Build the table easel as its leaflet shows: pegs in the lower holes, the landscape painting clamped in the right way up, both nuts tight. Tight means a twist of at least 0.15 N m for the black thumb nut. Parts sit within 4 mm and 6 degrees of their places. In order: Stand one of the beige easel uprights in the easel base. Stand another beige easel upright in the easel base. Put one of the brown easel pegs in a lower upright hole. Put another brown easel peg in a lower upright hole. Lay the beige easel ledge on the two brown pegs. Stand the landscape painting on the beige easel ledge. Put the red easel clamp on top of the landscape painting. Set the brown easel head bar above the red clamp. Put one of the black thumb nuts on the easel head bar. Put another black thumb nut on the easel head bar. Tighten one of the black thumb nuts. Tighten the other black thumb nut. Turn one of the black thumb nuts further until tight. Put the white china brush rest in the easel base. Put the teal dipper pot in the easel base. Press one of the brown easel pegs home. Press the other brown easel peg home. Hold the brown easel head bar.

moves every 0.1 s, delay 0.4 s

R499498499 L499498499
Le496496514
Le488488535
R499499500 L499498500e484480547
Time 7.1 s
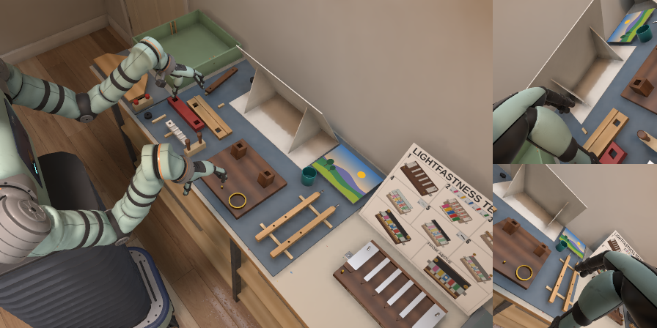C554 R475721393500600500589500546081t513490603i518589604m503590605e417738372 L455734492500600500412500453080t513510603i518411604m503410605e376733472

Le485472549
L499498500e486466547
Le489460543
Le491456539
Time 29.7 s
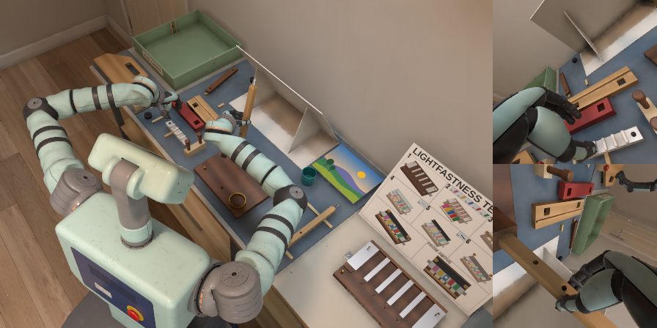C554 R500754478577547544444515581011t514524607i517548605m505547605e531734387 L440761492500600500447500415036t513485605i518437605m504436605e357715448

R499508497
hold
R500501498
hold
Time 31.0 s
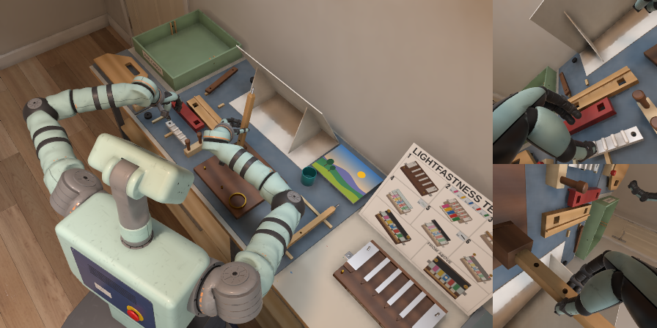C554 R499760477577547544444515581017t513520607i517550605m505549605e530739386 L440761492500600500447500415036t513485605i518437605m504436605e357716448

R488490485500500501500i501512500m500513500
R489490477498500504500t500497499i501506500m499507500
R504495464494501510500t500500499e520507487
R521502452491501515500m498500501e536511474
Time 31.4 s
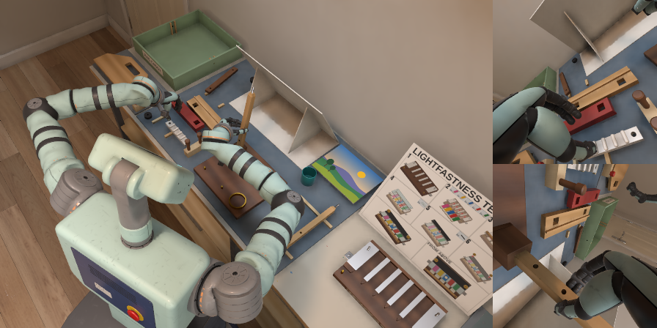C554 R497759475576547544444515581029t513517605i517558605m506557605e529739387 L440761492500600500447500415036t513485605i518437605m504436605e357715448

R530506447490501517500e541513465
R533507446489501518500
R534509447489501518500
R535511449489501517500
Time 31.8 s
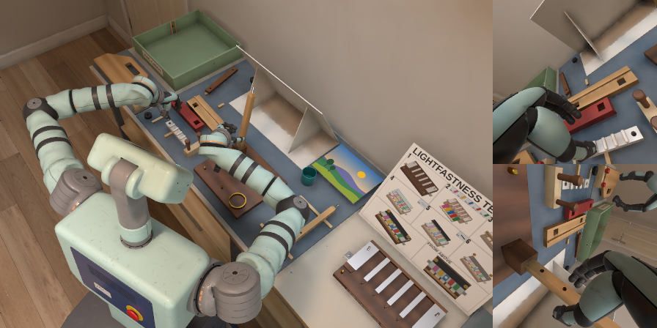C554 R500758458567563539441512580037t513515604i518564605m504564605e538742380 L440761492500600500447500415036t513485605i518437605m504436605e357716448

R538513452489501517500
R540515453489501518500
R541516453489501518500
R542517454489501517500e517498437
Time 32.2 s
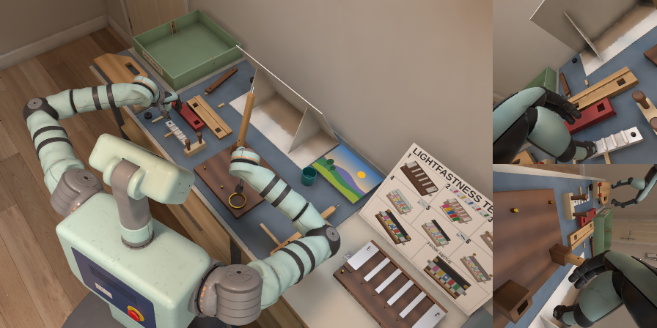C554 R512763437550581530439509579037t513515604i518564605m504564606e556747359 L440761492500600500447500415036t513485605i518437605m504436605e356716448

R542517455489501517500e510497439
R541517456490501517500e506493444
R537515460491501515500e502491454
R531512467492501512500e500493467
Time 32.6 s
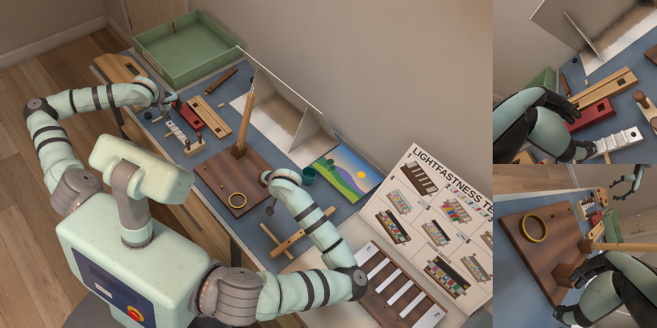C554 R529771417527595516438505578037t513515604i518564605m504564606e567746331 L440761492500600500447500415036t513485605i518437605m504436605e356716448

R522508477494501509500
R513505486496500505500
R506501493498500502500
R501500497
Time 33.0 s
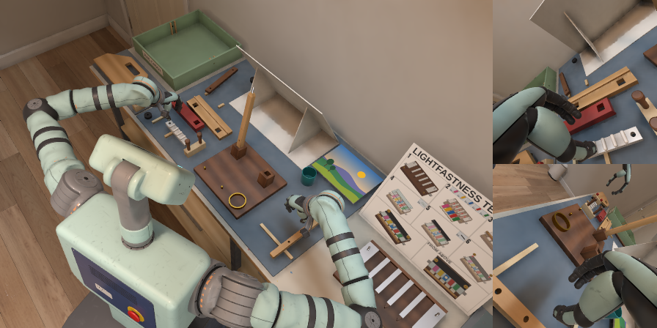C554 R544778399505600503438501578037t513515604i518564605m504564606e568743310 L440761491500600500447500415036t513485605i518437605m504436605e356716448

hold
hold
R499506499
R499514499
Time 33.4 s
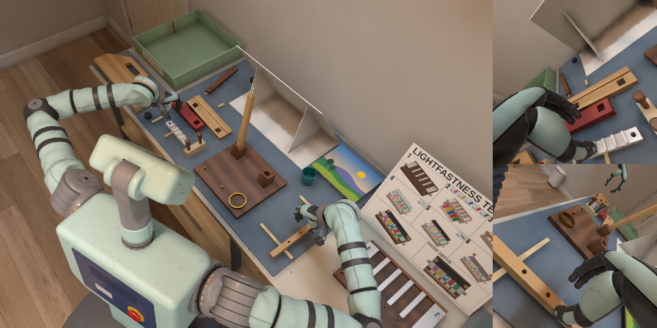C554 R547780396500600500438500578037t513515604i518564605m504564606e568742307 L440761492499600500447500415036t513485605i518437605m504436605e357716448

R499518499501500500500
R499519499
R499516499
R499511499
R499505499
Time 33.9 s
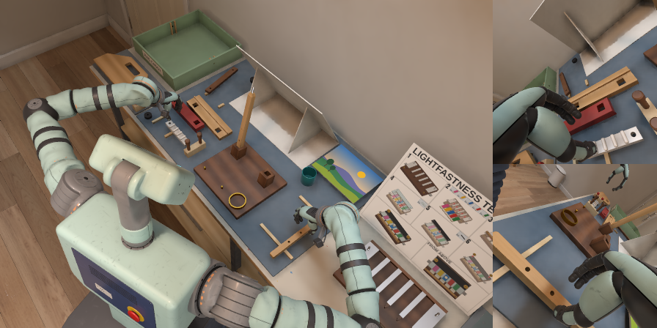C554 R547785396500600500438500578037t513515604i518564605m504564606e566746306 L440761492499600500447500415036t513485605i518437605m504436605e357716448

hold
hold
Rt500504500i500494500m500494499
Rt501516500i501490501m500487500
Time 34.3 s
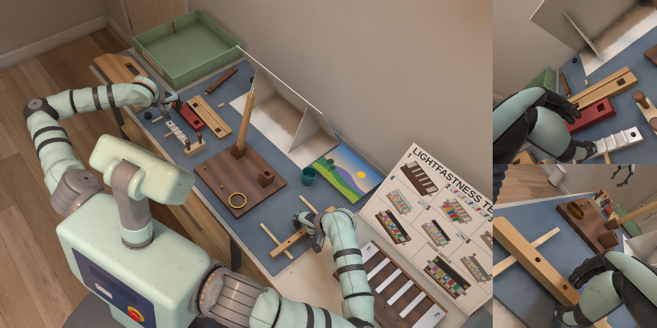C554 R547791395500600500438500578037t513515604i518564605m504564606e565749306 L440761492499600500447500415036t513485605i518437605m504436605e357716448

Rt502521500i501488501m500486499
Ri500487499m500485498
Rt501514498i499486497m500485495
Rt501521494i498482494m500484494
Rt502530489
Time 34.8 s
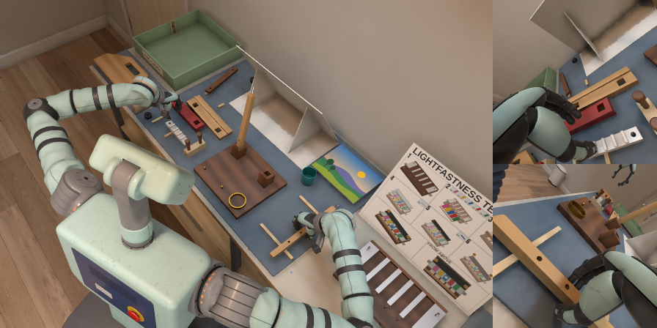C554 R547791396500600500438500578016t514526605i519556606m504554606e565749306 L440761492499600500447500415036t513485605i518437605m504436605e357716448

Rt502534486
R500500499500501500500t502535486
Rt501536485
Rt501537484
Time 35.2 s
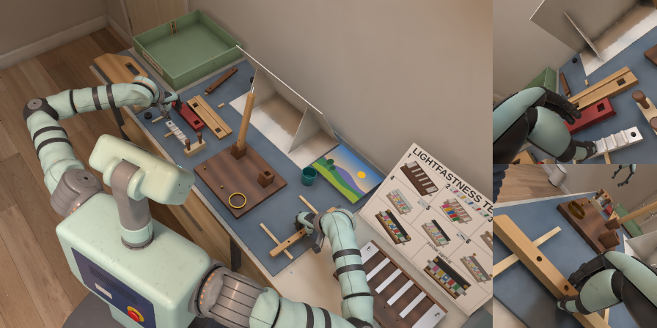C554 R547791396500600500438500578012t514525607i518550606m502549606e565749306 L440761492499600500447500415036t513485605i518437605m504436605e357716448

hold
R500498499
R500492499
R499484500501500499500
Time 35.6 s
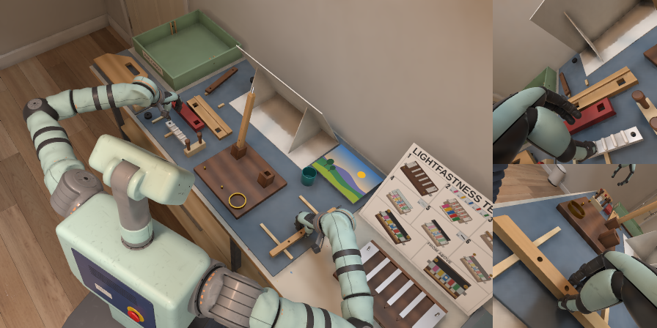C554 R547791395500600500438500579012t513526606i518551606m501550606e565749306 L440761491499600500447500415036t513485605i518437605m504436605e357716448

R495472502503500496500
R490464507506500492500
R485464518511500486500
R482467529516500481500e501505524
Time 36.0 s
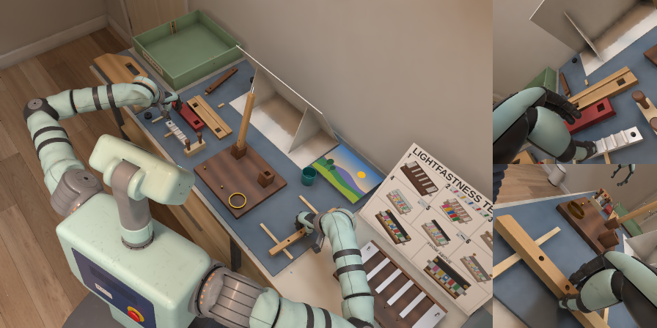C554 R547789396500600500438500579012t513527606i518552607m501551607e566747306 L440761492499600500447500415036t513485605i518437605m504436605e357716448

R481468536518499478500
R481469538518499477500
R481470538519500478500
R482470538519500478500
